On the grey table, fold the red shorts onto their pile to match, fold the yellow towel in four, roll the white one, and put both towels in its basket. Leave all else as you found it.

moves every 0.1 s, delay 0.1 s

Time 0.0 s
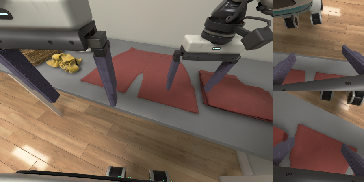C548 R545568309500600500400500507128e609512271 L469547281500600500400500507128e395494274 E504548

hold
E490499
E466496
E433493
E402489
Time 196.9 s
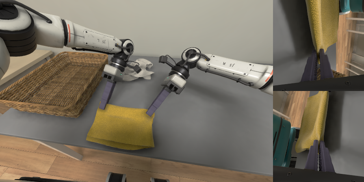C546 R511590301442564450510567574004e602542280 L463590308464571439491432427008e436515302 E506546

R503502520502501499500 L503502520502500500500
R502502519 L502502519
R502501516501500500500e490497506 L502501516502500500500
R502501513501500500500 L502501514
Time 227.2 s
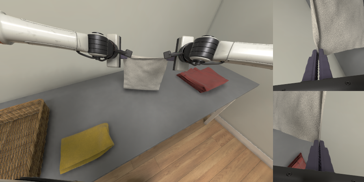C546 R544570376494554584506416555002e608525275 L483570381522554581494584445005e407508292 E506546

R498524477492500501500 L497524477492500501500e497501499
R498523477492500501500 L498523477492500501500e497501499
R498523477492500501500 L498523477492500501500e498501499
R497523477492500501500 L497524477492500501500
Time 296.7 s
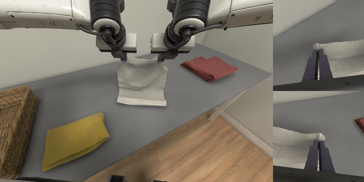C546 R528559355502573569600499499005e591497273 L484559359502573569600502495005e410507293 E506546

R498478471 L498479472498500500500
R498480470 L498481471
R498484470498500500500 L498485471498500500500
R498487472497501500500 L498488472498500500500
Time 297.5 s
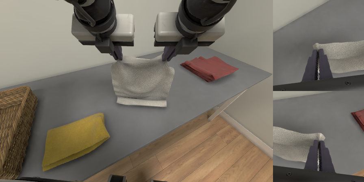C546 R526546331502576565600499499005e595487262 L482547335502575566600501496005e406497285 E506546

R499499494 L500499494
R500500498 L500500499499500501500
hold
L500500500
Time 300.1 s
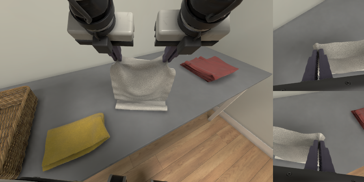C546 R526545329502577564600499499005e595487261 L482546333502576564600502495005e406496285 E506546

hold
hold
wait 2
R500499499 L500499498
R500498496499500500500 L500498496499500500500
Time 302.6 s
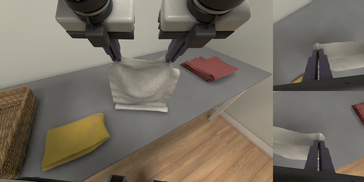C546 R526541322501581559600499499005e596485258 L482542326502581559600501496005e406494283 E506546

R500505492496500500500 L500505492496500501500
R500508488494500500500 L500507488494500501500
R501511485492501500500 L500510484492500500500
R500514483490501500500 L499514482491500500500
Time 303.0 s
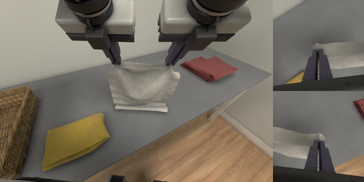C546 R526544319501584554600499499005e596486259 L482545323501584554600501496005e407494283 E506546

R499517481489500500500 L499517481489500501500
R500519482489500500500 L500519483489500501500
R500520484489500500500 L500520484489500500500
R500521485490500500500e500505505 L499521485490500500500
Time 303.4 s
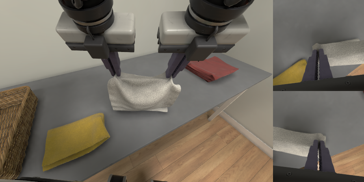C546 R526551311502591541600499498005e597488261 L482552315501591541600501496005e407496285 E506546

R500521486491500501500e500505504 L499521486490500500500
R500521487491500501500 L500521487491500500500
R500521488491500500500 L500521489492500500500
R500521490492500500500 L500521490492500500500
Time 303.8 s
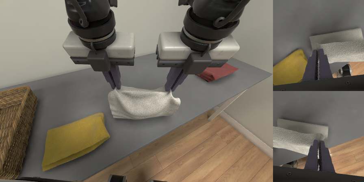C546 R526560305501596527600499498005e597490263 L482561308501596527600501495005e407500288 E506546

R500519492493500500500 L500519491493500500500
R500516494495500500500 L500516493495500500500
R500514495496500500500 L500514495496500500500
R500511496497500500500 L500511497497500500500
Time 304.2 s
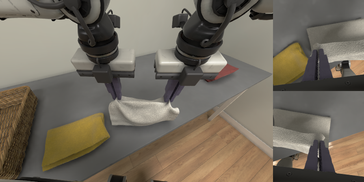C546 R526569301501599516600499498005e596494268 L482570304501599516600500495005e407505291 E506546

R500508498498500500500 L500507499498500500500e500500500
L500504499
hold
R500500500
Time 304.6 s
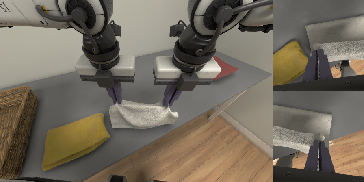C546 R526572300501599514600499498005e596495268 L482573304501599514600500496005e407505291 E506546

hold
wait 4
R500504497498500501500 L500503497498501501500
R501508493497500501500 L501507493497501501500
R501512490495499500500 L501511489496500500500
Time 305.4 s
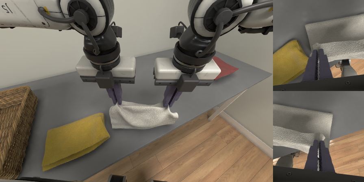C546 R526573299500599512600500498005e597496269 L482574303500599512600501495005e407506291 E506546

R500515487494499500500 L500514486494500500500
R500518485493500501500 L500517484492500500500
R501520483492500501500 L501519481492500500500
R501520482492500501500 L501520480492500500500
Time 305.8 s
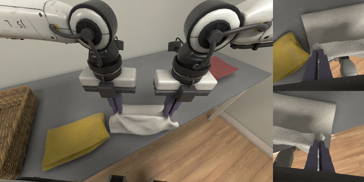C546 R526581293500600502600500499005e598499271 L482581296500600502600500495005e407509293 E506546

R501520481492500500500 L501519479492500500500
R501520481492500500500 L501519480492500501500
R500519481492500500500e498508506 L500519480492500501500
R500517484493500501500 L500517482493500500500
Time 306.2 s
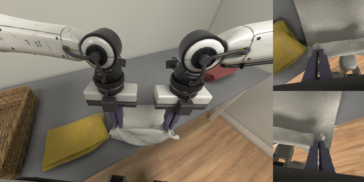C546 R527590285499600490600501499005e598504273 L483590287499600490600501495005e409514295 E506546

R500514489495500500500 L500514488495500500500
R501506505500500500500 L501506504501500500500
R501499521506500500500 L501499520506500499500
R501501527510500500500 L501501527509500499500
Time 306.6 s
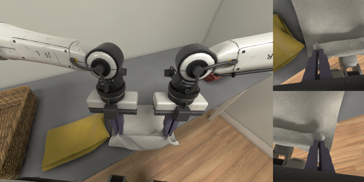C546 R527594284499599487600501499005e598507275 L483594285499599488600500495005e409517297 E506546

R500507527512500500500 L500508528511500500500
R501514524511500500500 L501514524512500500500
R501518520510500500500 L501518520511500500500
R500520516509500500500 L501519516508500499500e503503502
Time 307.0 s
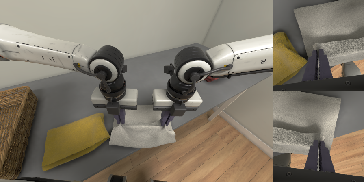C546 R527599295499600503600501499005e597507276 L483598297500600504600501495005e410517297 E506546

R500519513507500500500 L500519512506500500500
R500517509505500500500 L500517509505500500500
R501515506503500500500e494502504 L500515506504500500500
R500512504502500500500e495501503 L500512503
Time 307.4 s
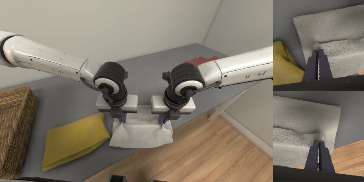C546 R527607300500599512600501499005e595510278 L484607302500599512600501495005e411519298 E506546

R500508503e496504503 L500509502501500500500
L500504501
R500501500
hold
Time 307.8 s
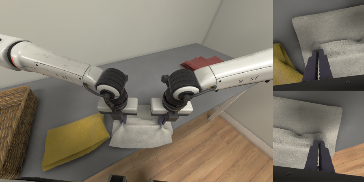C546 R527610301500599513600500499005e594510279 L484610302500599514600501495005e412521299 E506546

hold
hold
R500499500501500499507 L500499500500500499507
R500499500501500499519 L500499500500500499519
R500498500 L500499500
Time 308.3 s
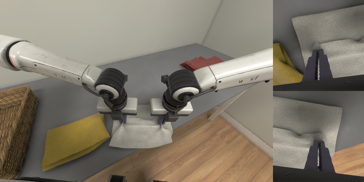C546 R527609301501599514600500499005e594510279 L484609302501599514600500495005e411521299 E506546

L500499501
R501499500500501500500
hold
hold
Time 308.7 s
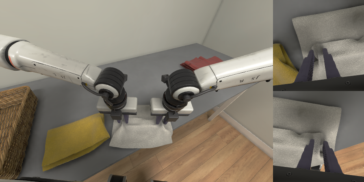C546 R528609301501599514600499498024e594510279 L484609303501599514600500495024e411521299 E506546

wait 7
R500492501500498501504 L499491501500501499504
R500484503500495502508 L499483503501503498508
R501482506500492503500 L498482505501507497500
R502486508500489503504 L498486506500510497511
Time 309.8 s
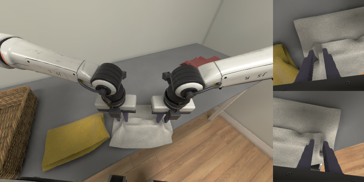C546 R528604302498599514600502504032e598509276 L483604304503599515600498491024e407519297 E506546

R502491509500486502500 L498490508500513498500
R501494509501484502500 L499494509501516498500
R501495509501483502500 L499496509501517498500
R501496508501483501504 L499497508500517499503
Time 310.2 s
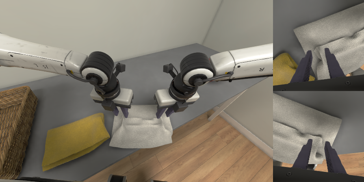C546 R528601305492599514597505523034e601510274 L482600307509599514596495473035e402520294 E506546

R501497507501483501500 L500497507500517499500
R501498507501483501500 L500498507501517499500e493500496
R500499506501483501500 L501499507501517499500
R500499506501484501500 L501499506501517499500
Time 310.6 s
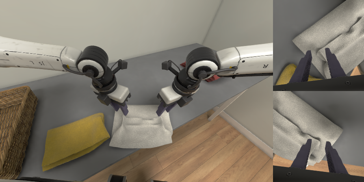C546 R529599309487598512588506548038e605513273 L482599310514598511586493449038e399521293 E506546

R500499506500484500500e502502500 L501499506501517499500
R500500506500483500503e500502501 L501500506501517500503
R499500506501482500500 L501500506501517500500
R499500505502483500500 L501500505501517500504
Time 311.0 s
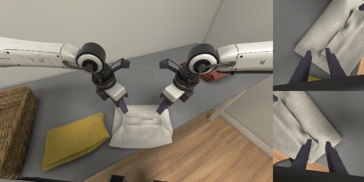C546 R529599311483598509572506569038e606515273 L483599313518598509569494428038e398523292 E506546

R499501505502483500500 L501500505502517500500
R499501506502483500504 L502501506502517500500
R498501506502483500500 L502501506502517500500
R498501506503483500500 L502501505503517500500
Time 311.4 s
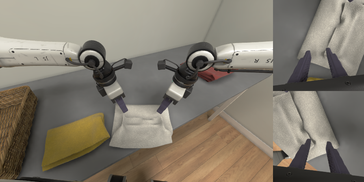C546 R528599314481598507549504587042e605518274 L483599316520598505544496410042e398525293 E506546

R498501505503483500500 L502501505503517500500
R499501505503484499500 L502502505503517500500
R498503505503484499500 L502503504503516501500
R498503504503485500500 L502502504503514501500e503499502
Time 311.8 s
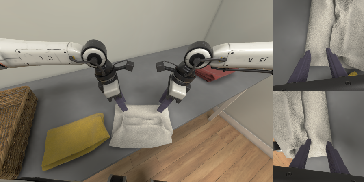C546 R527599316480598506528500596042e605520275 L484599317521598504522500403042e398526293 E506546

R498502504503488500500 L502501504503512500500e502498501
R498501503502490500500 L502502503502511500500
R498501502502492499500 L501502502501508500500
R499501502501495499500 L501501501501505500500
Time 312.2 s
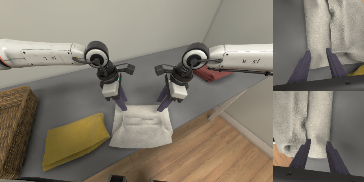C546 R527601318479598505508496600042e604521277 L485601319521598504502504400042e400527294 E506546

R500501501501497500500
L501500500501501500500
hold
hold
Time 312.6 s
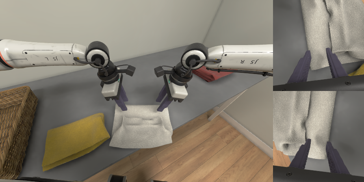C546 R526601318479598506502494600042e604522277 L485601319521598504497505400042e400527294 E506546

R500503499 L499504500
R500506498500501500496 L499508501500500500496
R500510498 L500511501501500500500
R500513498501500500500 L500513501
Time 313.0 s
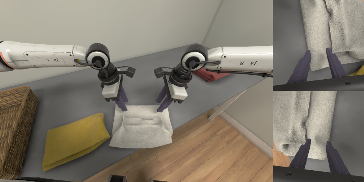C546 R526603318479598506503494600042e604522277 L485603319521598505497505400042e400528294 E506546

R500515499 L500515500
R500515499e498503502 L500515500
R500514500 L500514500
R500511500 L500512500
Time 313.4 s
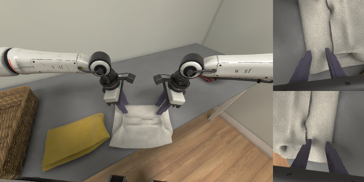C546 R526609317479598507503494600038e604524277 L485609320521598505497506400038e400531295 E506546

R500509500 L500509500
R500506500 L500506500
R500504500
L500502500
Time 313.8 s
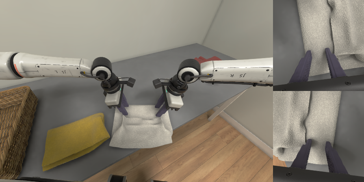C546 R526613318479598507503493600038e604526278 L485613320521598506497506400038e400533295 E506546

hold
hold
R500501500500500500492 L500501500500500500492
R500501501
R500501501500500500492 L500502501
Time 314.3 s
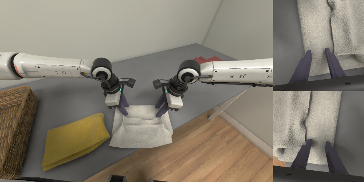C546 R526613318479598507503493600038e604526278 L485613320521598506497507400038e400533295 E506546

R500502501
hold
hold
R500502500499500500495 L500503500500500500496
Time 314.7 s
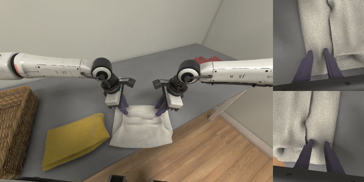C545 R526613318479598508503493600030e604526278 L485613320521598506497507400030e400533296 E506546

R501502501 L500503501
R501501502499500500490 L499502501499500500493
R500502502 L500502502
R500502502500500500490 L500503503499500501494
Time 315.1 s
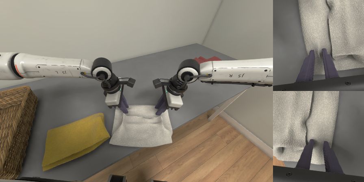C545 R526613319479598507503493600021e604526278 L485613321521597506497507400021e400533296 E506546

R500502502
R501503502500500500491 L499504503500500500494
R501503503499500500491 L499503503
R502503503499500499497 L499503503500500500496
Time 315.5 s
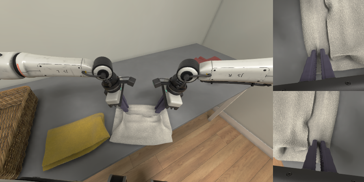C545 R526613319479597508503493600010e603527279 L486613322521597506497507400011e401533296 E506546

R501503503 L499504504
R501503503
L499503503
R502503502 L499503504
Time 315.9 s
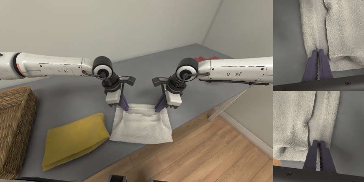C545 R526613321479598507503493600008e603527279 L486613322522597506497507400006e401533296 E506546

R502503503
L499504502
hold
L499503501
hold
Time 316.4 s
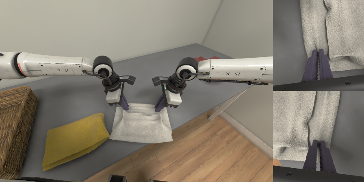C545 R526613321479598507503493600008e602527279 L486613323522597506497507400006e401533296 E506546

hold
L499504499500500501506
L498504496500500501517
L498504495
L499504494499499501529
L499503495
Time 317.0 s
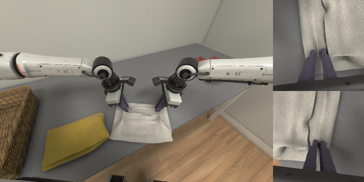C545 R526613321479598507503493600008e602527279 L486613322521598506497507400023e401533296 E506546

L499503495500500501500
L499503496
hold
hold
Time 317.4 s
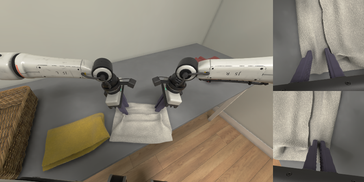C545 R526613321479598507503493600008e603527279 L486613320521598507497508400035e401533296 E506546

hold
L499501498
L499499498499500500503
L500497498500500500500
L500496499501500500505
L500498502502500500500
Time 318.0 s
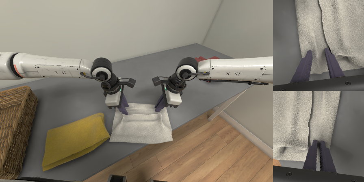C546 R526613321479598507503493600008e603527279 L486612320521598507497508400035e400532296 E506546

L500501504503500500500
L500504503
L500505501
L501505500
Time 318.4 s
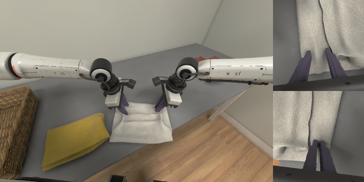C545 R526613321479598507503493600008e602527279 L485613321521597510497511401040e400533295 E506546

L500504500
L500503500
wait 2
L500503502501500500493
L501504504502500500490
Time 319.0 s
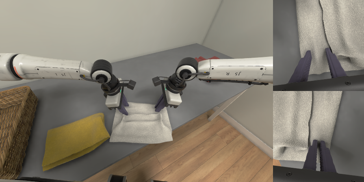C545 R526613321479598507503493600008e602527279 L486613321521597511497511401040e400533296 E506546

L501504505503500500490
L500504506503500500490
L500504506505500500500
L499504505506500500490
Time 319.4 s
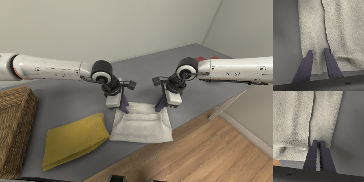C545 R526613321479598507503493600008e602527279 L486613322521597514497515401030e400533296 E506546

L499504505506500500490
L499504505506500500490
L499505505506500500500
L499505504506500500490
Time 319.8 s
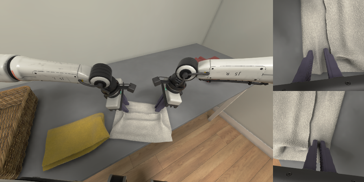C545 R526613321479598507503493600008e602527279 L486613324521595522497524403028e399533295 E506546

L500504502504500500490
L500505502501500500490
L500504501500500500495
hold
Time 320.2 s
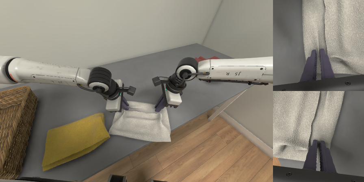C545 R526613321479598507503493600008e602527279 L486613325522594527497529404010e399533295 E506546

hold
hold
L499502500500500501510
L499500500500500501520
L499496501499500500500
